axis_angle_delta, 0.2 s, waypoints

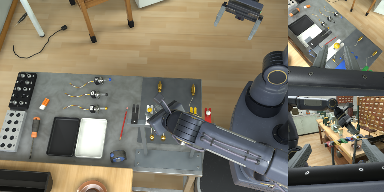R 277 -159 549, 25 97 -7, 97 -25 5, 110. L 482 146 441, 55 -43 -72, -62 -78 0, 34. Camera 370 551 1370, 15 -43 -89, -97 -24 -5

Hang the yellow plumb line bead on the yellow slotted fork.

right position: 0.0 0.0 0.0
left position: 1.1 -1.1 -1.7; rotation: -0.45 0.89 -0.08 0.1
